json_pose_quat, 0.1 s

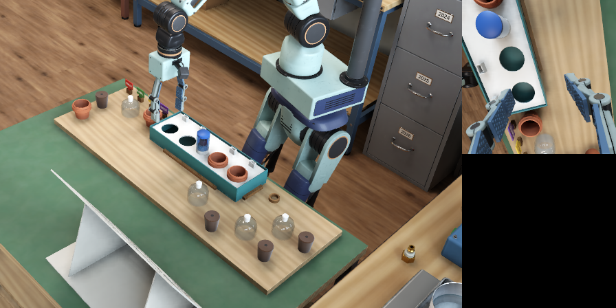R 510 29 172, 0 0 -100, 97 24 0, 76. Base. Camera 1220 1326 1230, -46 -63 -63, -84 53 9
{"arm": {"position": [0.510, 0.029, 0.172], "rotation": [0.001, 0.618, 0.786, 0.001], "gripper": 0.076}, "base": [0.000, 0.000, 0.000]}

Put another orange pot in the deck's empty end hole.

{"arm": {"position": [0.535, -0.018, 0.168], "rotation": [0.001, 0.618, 0.786, 0.003]}}
